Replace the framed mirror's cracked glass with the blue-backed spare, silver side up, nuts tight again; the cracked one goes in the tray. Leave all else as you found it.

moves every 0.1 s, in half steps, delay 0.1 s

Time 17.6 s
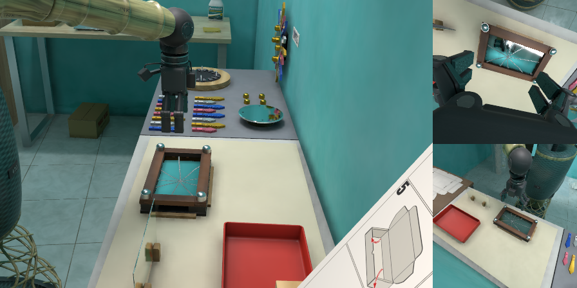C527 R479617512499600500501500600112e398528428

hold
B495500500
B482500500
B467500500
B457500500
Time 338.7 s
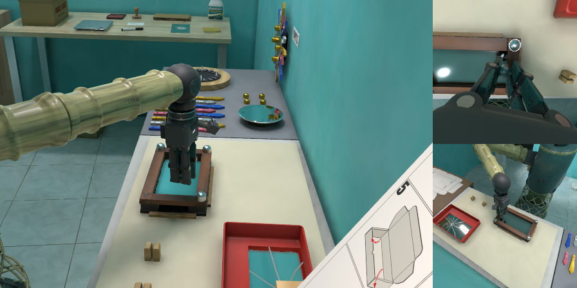C527 R482644495501600500478500402020e404582402

R404502481501420503500e463518442
R428502487500426504500e475520459
R461502495498454503500
R488500500499484502500
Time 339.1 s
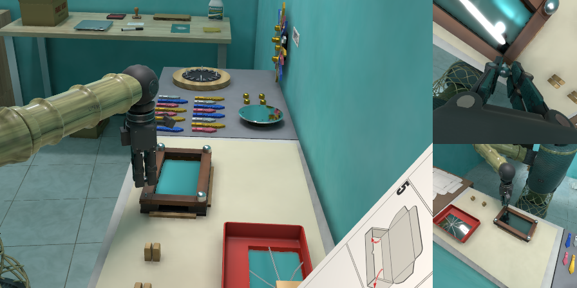C527 R461644491501600500538500408020e396585389

R499500502
hold
hold
hold
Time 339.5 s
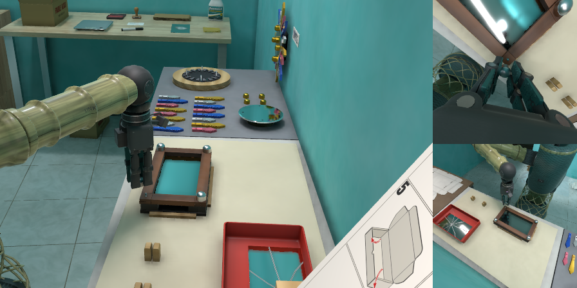C527 R459644490500600500545500410020e395586388

hold
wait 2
R506498501500498500500
R512500503500496500500
R516512505500496500500
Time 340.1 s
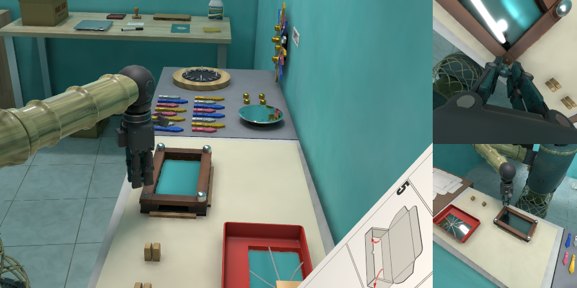C527 R460644490500600500545500411020e395586388

R514522504500496500500
R508522502
R502520501
R500516500
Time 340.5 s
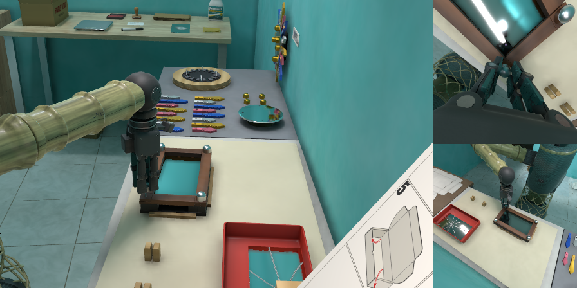C527 R463649491500600500547500412020e397587390

R502512501
R502510501
R499508502
R500506500
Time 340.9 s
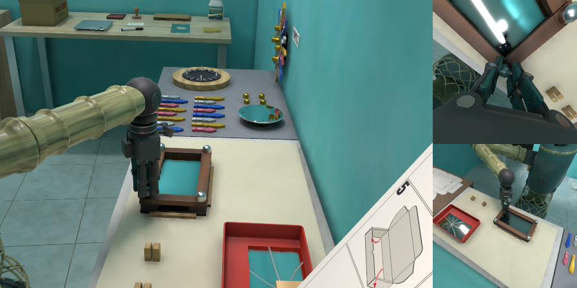C527 R463651491500600500547500412020e398588390

R500502500
Re502510497
hold
hold
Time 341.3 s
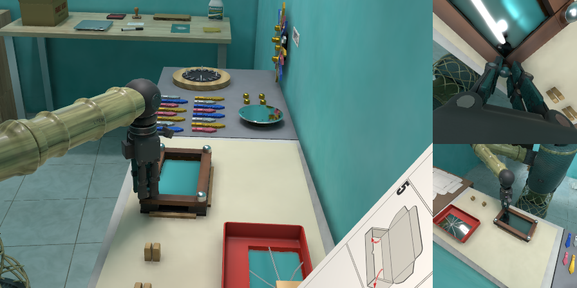C527 R463652491500600500547500412020e398589389

R499502502
R499504502500506500507
R500502500500544500500
R500502500500584500500e494480506
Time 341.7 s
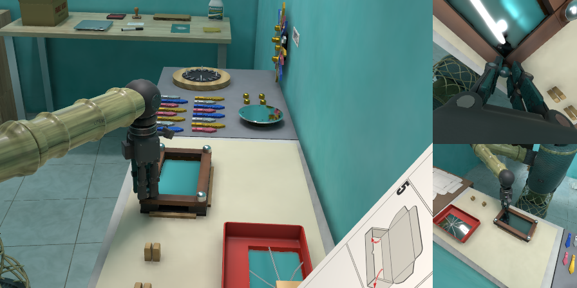C527 R463652491500600500542500409020e398589389

R500502500500602500500
R500502500500604500500e493476508
R500502500500604500500
R500502500500602500500e493474508
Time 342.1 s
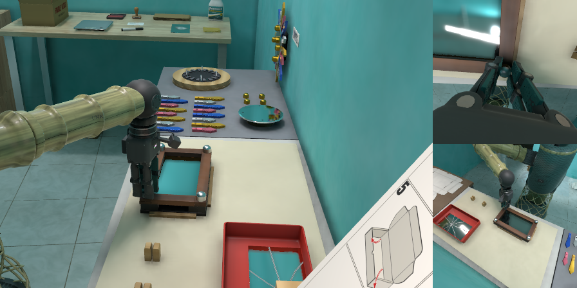C527 R463652491500600500476500403020e396584391

R500502500500604500500
R500502500500606500500e491470511
R500502500500604500500
R500502500500604500500e492470514
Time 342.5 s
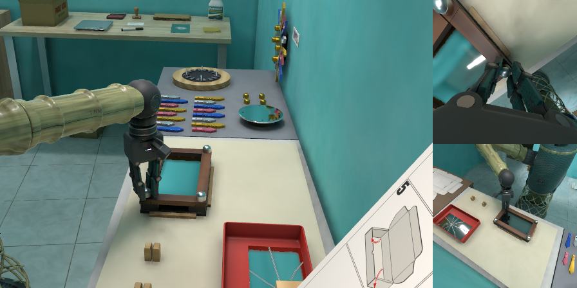C527 R463652491500600500410500457020e395578393

R500502500500604500500
R500502500500604500500e491468515
R499502502500606500500
R499502502500604500500e490466520
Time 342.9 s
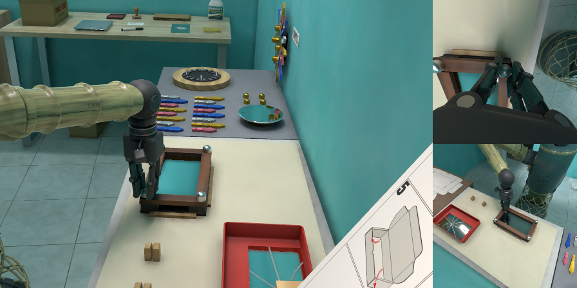C527 R463653491500600500406500535020e392571396

R499502502500604500500
R500502500500602500500e488464523
R500502500500604500500
R500502500502608501500e487458529
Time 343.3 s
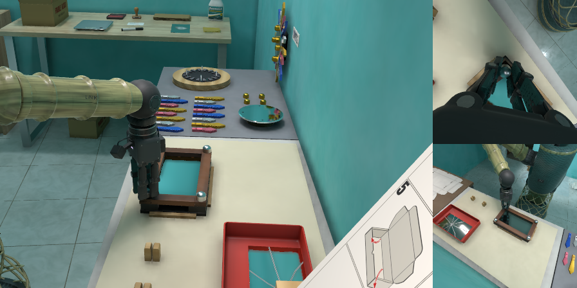C527 R463653491500600500459500591020e390563400

R499502502500610500500e487456532
R499500502500608500500
R499500502500610500500e483452543
R499500502500608500500
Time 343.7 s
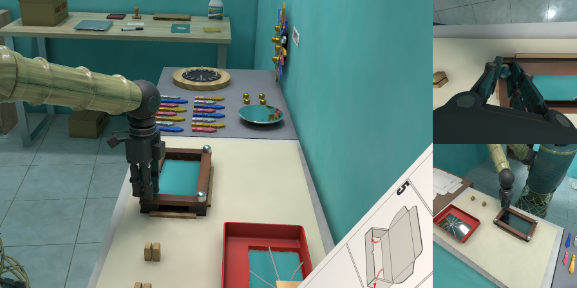C527 R463653491500600500540500592020e386552407

R499500502502610501500e482450552
R501500503500610500500e483452555
R501500503500610500500
R501500503500610500500e479450569
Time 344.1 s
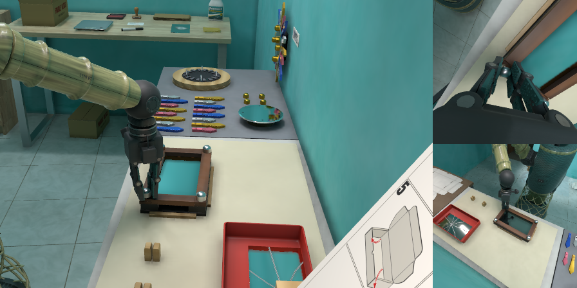C527 R463653491500600500595500531020e382542418

R499500502500594500500
R499500502500554500500
hold
hold
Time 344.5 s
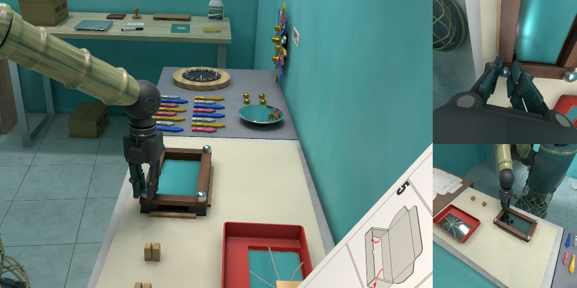C527 R463653491500600500597500476020e378533430

R499500502500452500511e512524465
R499500502500406500500e522544434
R500500500500392500500e525552428
R502500501500390500500
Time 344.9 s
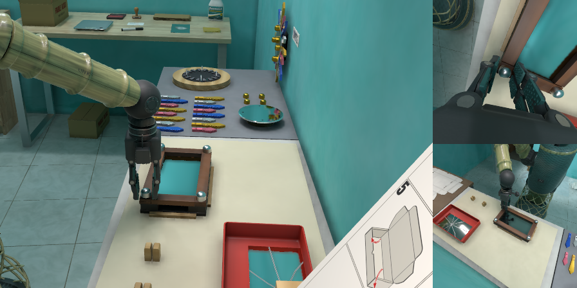C527 R463653491500600500598500521031e380537424

R502500501500390500500e522554441
R500500500500390500500e523556444
R500502500500390500500e520554451
R499500502498392499500e518550459
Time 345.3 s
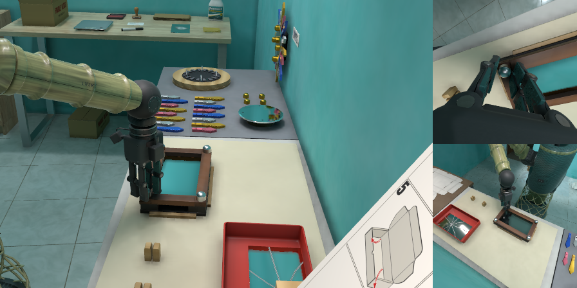C527 R463653491500600500558500581031e385549411

R499500502498392499500
R500500500500390500500e516546465
R500500500500394500500e517548468
R500500500500396500500
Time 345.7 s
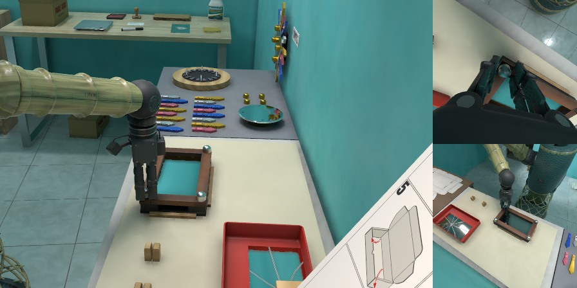C527 R463653491500600500468500595031e389560402

R500500500500396500500e513540478
R499500502498396499500
R500502500498396499500e513538482
R499500502500396500500
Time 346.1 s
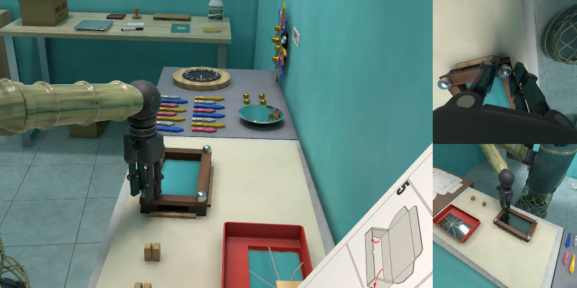C527 R463653491500600500415500553031e391568397

R500500500499396502500e512536484
R500500500498396499500
R500500500500396500500e511534486
R499500502500396500500
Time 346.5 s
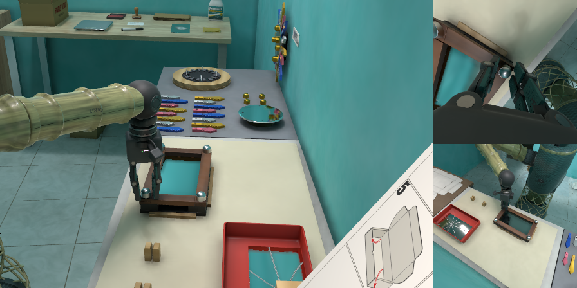C527 R463653491500600500406500467031e394576394

R502502501500394500500e511532490
R499500502498394499500
R499500502498396499500e508530491
R499498502500398500500
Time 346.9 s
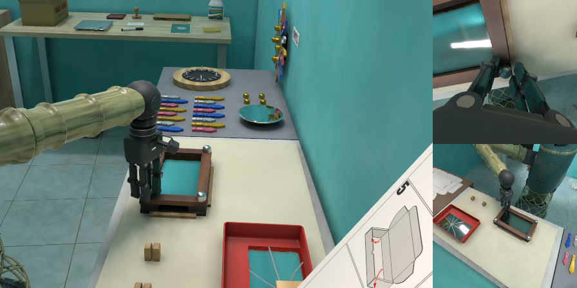C527 R463653491500600500458500409031e396582391

R500502500499396502500e508528491
R500500500500396500500
R499500502500408500500e508524495
R500498500500448500500
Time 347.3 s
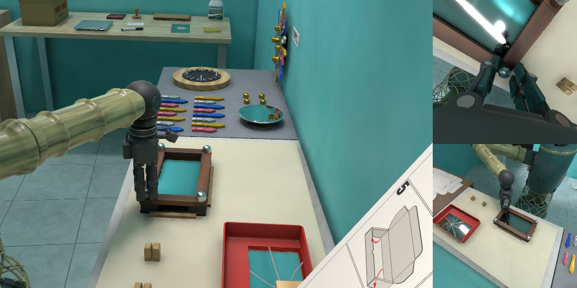C527 R463653491500600500534500406031e398588389

R500500500500496500486
R499500502500552500500
R499500502500590500500e496480507
R500500500500604500500
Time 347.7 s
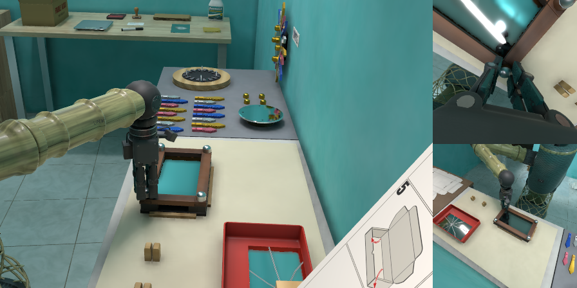C527 R463653491500600500523500403022e398588389

R500500500500606500500e493476508
R499500502500604500500
R499500502500602500500e493474508
R499500502500602500500
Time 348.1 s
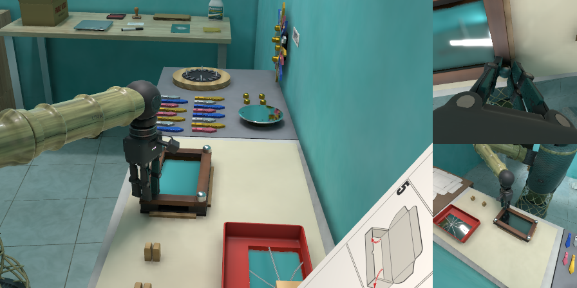C527 R463653491500600500454500411022e396583391

R500500500500604500500e492472509
R500500500500606500500
R500500500500606500500e490470513
R499500502500604500500
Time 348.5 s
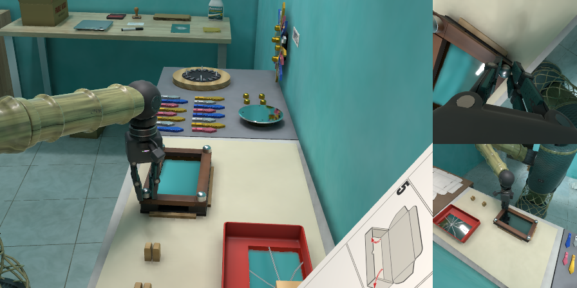C527 R463653491500600500402500480021e394577393

R499500502500604500500e489468514
R499500502500606500500
R499500502500604500500e490464517
R499500502500604500500
